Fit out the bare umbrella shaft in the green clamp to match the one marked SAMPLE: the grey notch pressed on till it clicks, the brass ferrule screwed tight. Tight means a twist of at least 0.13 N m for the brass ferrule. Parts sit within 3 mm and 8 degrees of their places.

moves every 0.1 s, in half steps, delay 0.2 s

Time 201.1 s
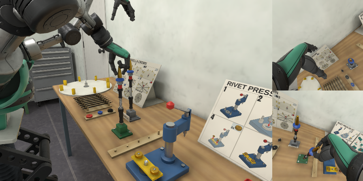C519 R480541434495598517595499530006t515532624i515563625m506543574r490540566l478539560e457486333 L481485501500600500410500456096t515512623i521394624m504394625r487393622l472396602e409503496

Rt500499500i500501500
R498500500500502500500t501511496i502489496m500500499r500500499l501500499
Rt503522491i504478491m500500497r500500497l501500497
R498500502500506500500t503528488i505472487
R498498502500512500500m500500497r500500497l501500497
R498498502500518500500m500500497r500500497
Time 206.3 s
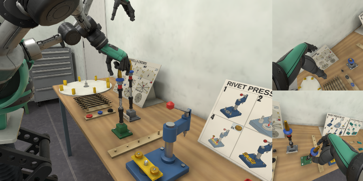C519 R479542435500596527600500502032t515514624i515579625m506543573r490541562l479539557e457483337 L481485502500600500410500456096t515512623i521394624m504394625r487393622l472396602e409503497

R502510498510466502500
R502512498508468501500r500500502
R500516498504482501500
R500520500502494500500l501500501
R498520502
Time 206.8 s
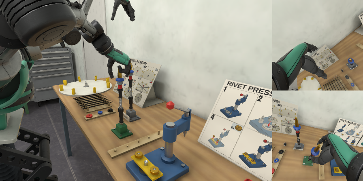C519 R480545434490594533595499530032t515514624i515579625m506543574r490541565l478539559e458492326 L481485501500600500410500456096t515512623i521394624m504394625r487393622l472396602e409503496

R498516500
R500508500
hold
R500500500
hold
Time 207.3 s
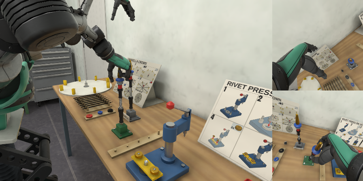C519 R480549435490594533595499531032t515514624i515579625m506543574r490541565l479539560e459494326 L481485501500600500410500456096t515512623i521394624m504394625r487393622l472396602e409503496

hold
Rt500505500i500495500
hold
Rt500505500i500495500
R498500500500502500500t500504500i500496500
Rt500504500i500496500
R498500500500502500500t500504500i500501500
Rt500504500i500501500
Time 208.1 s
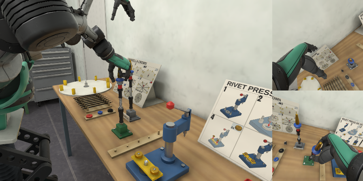C519 R480549434490594533595499530024t515520624i515574625m506543574r490541565l479539560e459494326 L481485501500600500410500456096t515512623i521394624m504394625r487393622l472396602e409503496

R498498500500502500500t500504500e497492504
R500498500500510500500t500505500e496486510
R500498500500520500500t501508498i501491499m500500499l500500499
R498500500500526500500t502517495i502482496m500500497r500500497l500500497
R498498500500528500500t503525492i503475493
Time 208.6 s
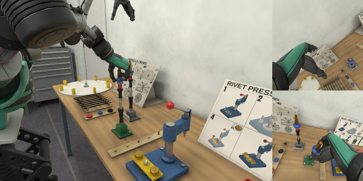C519 R480549434491594533596500527020t515524625i515575625m506543574r490541565l479539560e458492327 L481485501500600500410500456096t515512623i521394624m504394625r487393622l472396602e409503496

R498498500500528500500m500500497r499500497l501500497
R498498500500528500500t505525492i502475493m500500497r499500497l501501497
R498498500498530500500t507525492m500500497
R498498500498528500500m500500497r500501497l500500498
R498500502500518498500t509525492m500500497r500501497l500500498
